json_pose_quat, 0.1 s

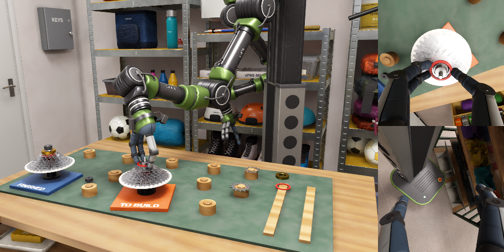R 92 -142 844, -4 56 -82, 63 66 42, 126, tips 0 -75 146, 12 74 147, -12 74 147. L 498 611 1016, 1 -1 -100, -54 84 -2, 37, tips 0 28 145, 12 -26 147, -12 -26 147. Base. Camera 427 1541 1352, -6 -97 -24, -100 7 -2
{"right": {"position": [0.092, -0.142, 0.844], "rotation": [0.118, -0.314, -0.902, -0.272], "gripper": 0.126, "thumb": [0.000, -0.075, 0.146], "index": [0.012, 0.074, 0.147], "middle": [-0.012, 0.074, 0.147]}, "left": {"position": [0.498, 0.611, 1.016], "rotation": [0.002, -0.282, 0.959, -0.008], "gripper": 0.037, "thumb": [0.000, 0.028, 0.145], "index": [0.012, -0.026, 0.147], "middle": [-0.012, -0.026, 0.147]}, "base": [0.000, 0.000, 0.000]}

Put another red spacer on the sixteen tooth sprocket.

{"left": {"position": [0.498, 0.611, 1.015], "gripper": 0.022, "thumb": [0.000, 0.024, 0.144], "index": [0.012, -0.023, 0.146], "middle": [-0.012, -0.022, 0.146]}}
